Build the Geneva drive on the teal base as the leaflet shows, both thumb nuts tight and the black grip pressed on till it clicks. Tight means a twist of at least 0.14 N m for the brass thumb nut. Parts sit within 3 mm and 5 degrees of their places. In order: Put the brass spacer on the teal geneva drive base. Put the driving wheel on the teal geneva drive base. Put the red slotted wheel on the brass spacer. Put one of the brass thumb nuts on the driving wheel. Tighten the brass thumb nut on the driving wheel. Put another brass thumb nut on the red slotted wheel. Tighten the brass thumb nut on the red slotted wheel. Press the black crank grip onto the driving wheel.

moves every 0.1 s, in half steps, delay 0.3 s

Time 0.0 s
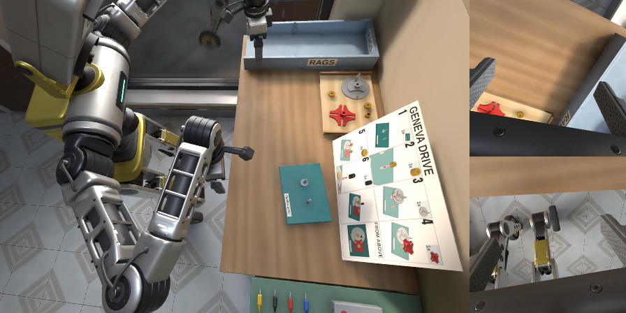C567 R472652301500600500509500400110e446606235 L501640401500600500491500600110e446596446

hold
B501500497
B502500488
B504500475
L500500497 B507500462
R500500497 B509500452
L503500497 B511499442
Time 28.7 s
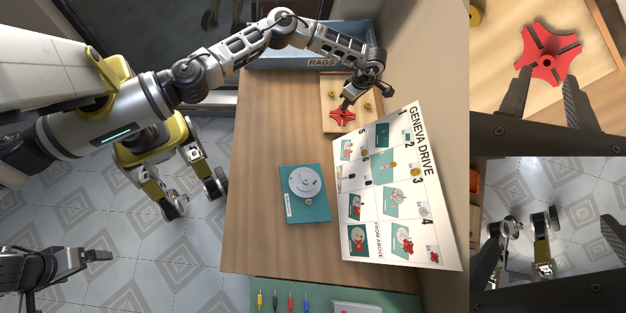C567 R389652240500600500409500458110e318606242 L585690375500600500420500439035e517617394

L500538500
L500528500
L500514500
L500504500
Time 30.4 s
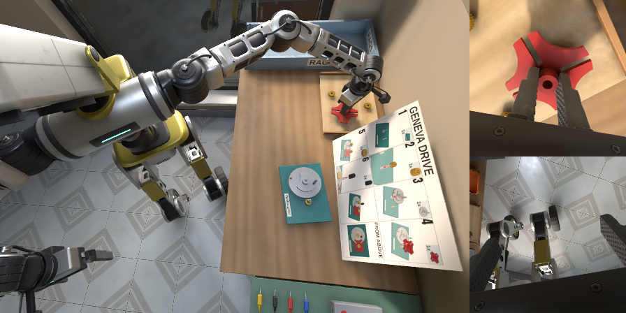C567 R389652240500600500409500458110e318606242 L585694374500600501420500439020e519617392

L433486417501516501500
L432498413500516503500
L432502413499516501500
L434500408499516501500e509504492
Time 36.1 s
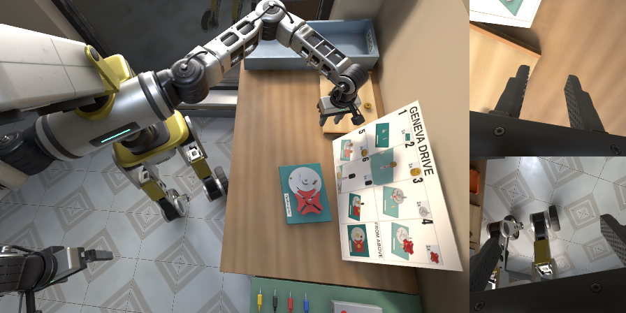C567 R389652240500600500409500458110e318606242 L563682356500600500401500487040e510616403

L532500600e490508510
L532502600e497506503
L531516592e506506497
L527530580e510510490
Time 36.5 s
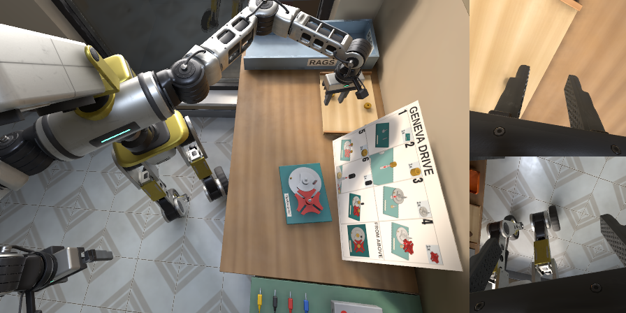C567 R389652240500600500409500458110e318606242 L570682378500600500401500487040e506616408

Re500500500 L519540551e511514489
L508542523
L503526506
hold
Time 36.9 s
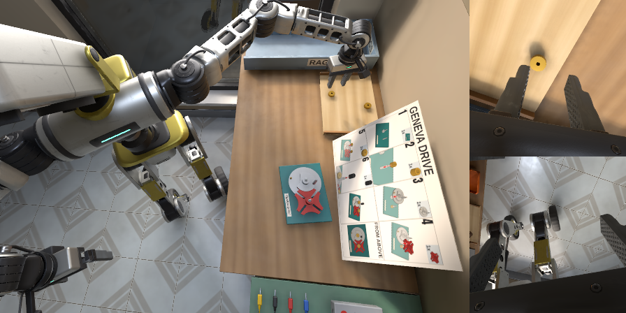C567 R389652240500600500409500458110e318607242 L577685397499600500401499487040e507617407

L500500500
hold
L500504500
L501520499
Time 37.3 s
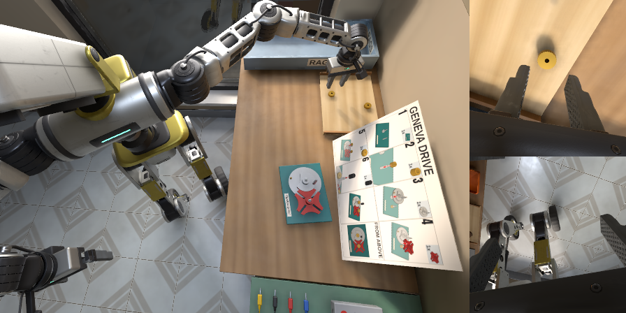C567 R389652240500600500409500458110e318606242 L578691400500600500401500487040e508619406

L503538497
L503548497
L500548497
L500540500
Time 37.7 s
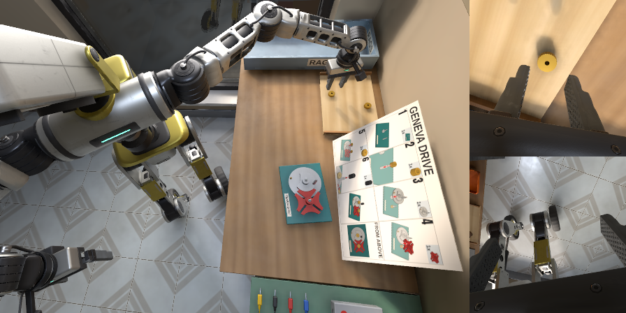C567 R389652240500600500409500458110e318606242 L578693400500600500401500487040e508620405

L500530500499500499500
L501516499
L500504500
hold
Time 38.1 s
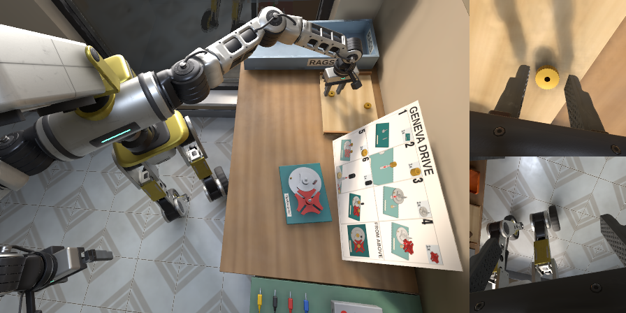C567 R389652240500600500409500458110e318606242 L578703400500600500401500487040e511622403

hold
L500500500500500500460
hold
hold
hold
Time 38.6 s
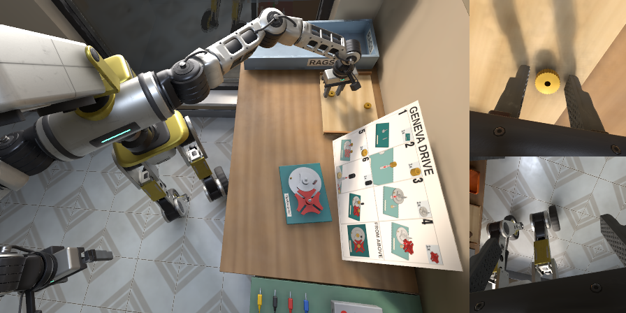C567 R389652240500600500409500458110e318606242 L578704400500600500401500487040e511623402

L500496500
L500474500
L499448501e486492517
L499422501
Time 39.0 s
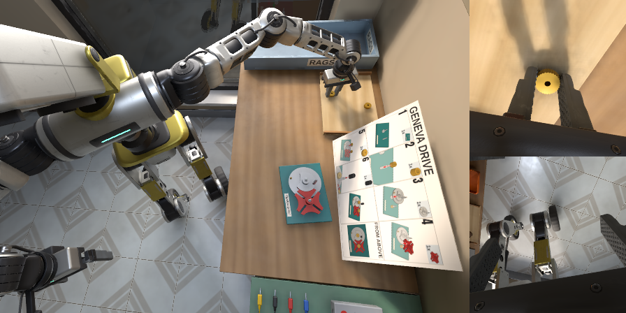C567 R389652240500600500409500458110e318606242 L578704400500600500401500487025e511623402

L499408493499496501500
L486420466500480503500
L474446436501462501500
L466472416501450501500e489490511
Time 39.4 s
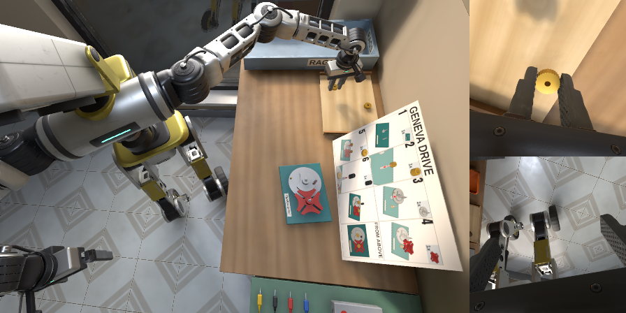C567 R389652240500600500409500458110e318606242 L578691400501600500401501486025e508620405

L462490406500444500500e494498506
L463500402500442500500
L461500402499442501500
L461500402499440501500
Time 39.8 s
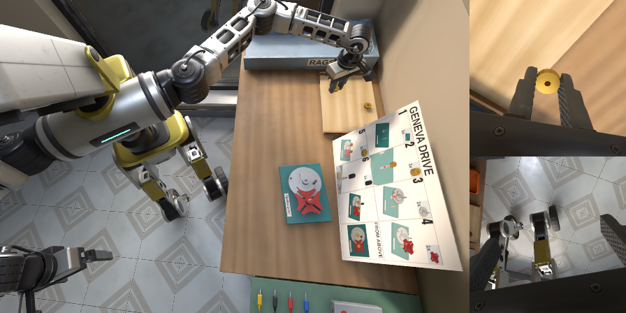C567 R389652240500600500409500458110e318606242 L572681386500600500409500458025e505616408

L461500402500440500500
L461500402500442500500e523508481
L462500403499442501500
L462500403499440501500
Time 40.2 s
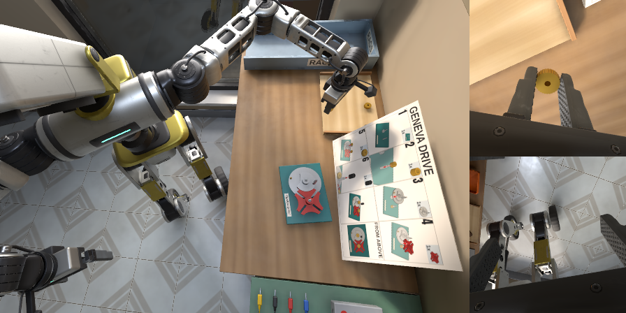C567 R389652240500600500409500458110e318606242 L564681365500600501435500424025e506614407

L459500403500440500500
L461498402500440500500
L462498403500440500500
L462500403500442500500
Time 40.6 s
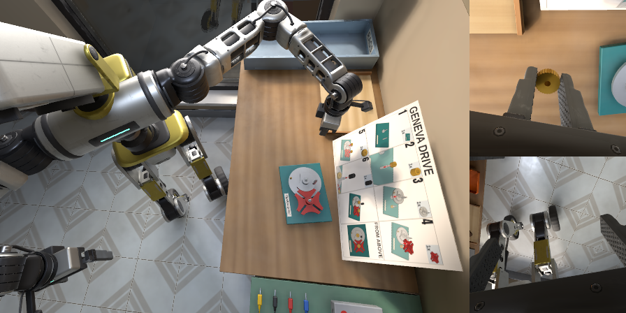C567 R389652240500600500409500458110e318606242 L555681344500600500474500404025e512615401

L462502403500442500500
L462504406499442501500
L465510412499446501500
L474522436500462500500
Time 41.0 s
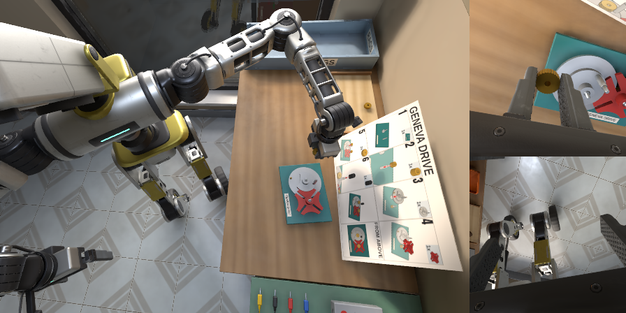C567 R389652240500600500409500458110e318606242 L547681322500600501517501401025e520616390

L485530464500478500500
L495520486500490500500
L500506497
hold
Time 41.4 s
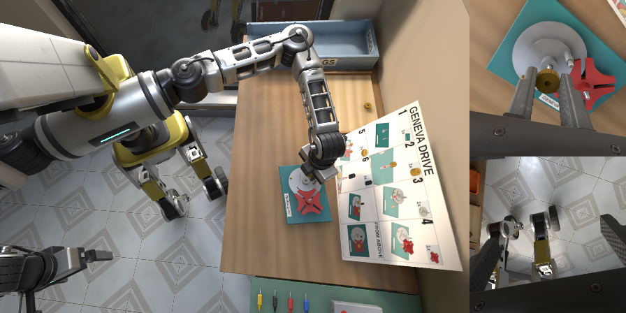C567 R389652240500600500409500458110e317606242 L540684306499600501548501412025e526617377

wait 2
L499510501
L499520501
L499522501499500501500
L500520500
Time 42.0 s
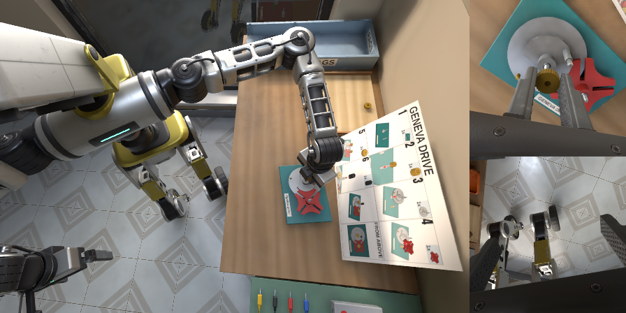C567 R389652240500600500409500458110e318606242 L540686305499600501550501414025e527618375

L500518500
L499518499
hold
L500502500
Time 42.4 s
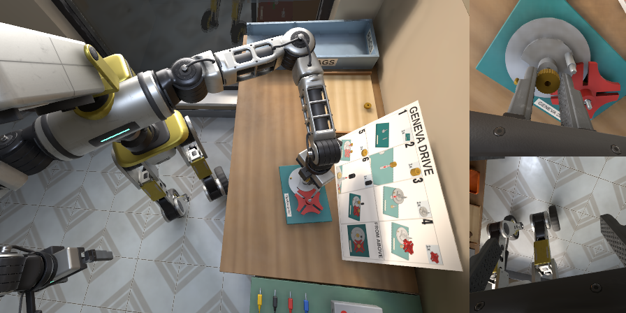C567 R389652240500600500409500458110e318606242 L540690306499600500550501414025e527618374

hold
hold
L500502500499532499500
L500502500499564499500
L500502500499588499500
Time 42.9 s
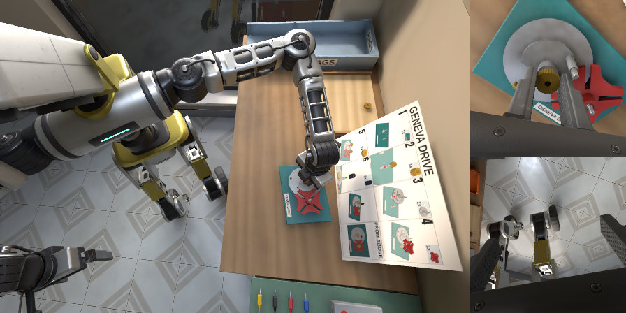C567 R389652240500600500409500458110e317606242 L540693305499600500550501414025e527619374

L500502500499600499500
L500502500499606499500
L500502500499606499500
L500502500499606499500
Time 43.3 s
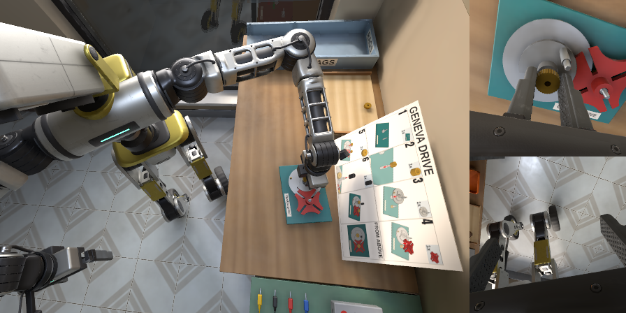C567 R389652240500600500409500458110e317606242 L540693305499600500503500400025e527619374

L499502501499608499500
L499502501500608500500
L500502503500606500500
L500502503500606500500
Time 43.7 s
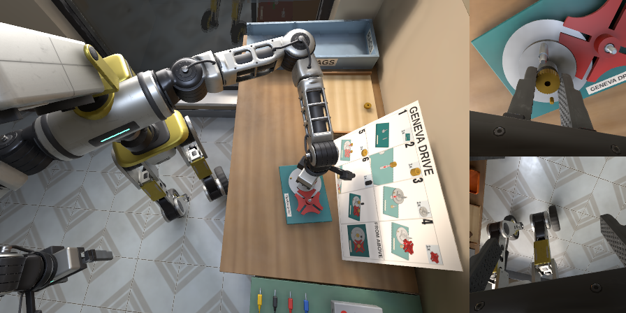C567 R389652240500600500409500458110e317606242 L540693305500600500432500427025e527619374

L500502503500606500500
L500502503500606500500
L501502501499604499500
L501502501499604499500
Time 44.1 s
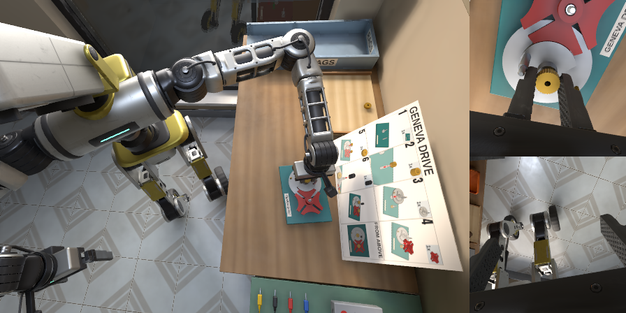C567 R389652240500600500409500458110e317606242 L540693305500600499400500498025e527619374

L501502501500606497500
L501502501500606497500
L501502501500604497500
L501502501499594499500
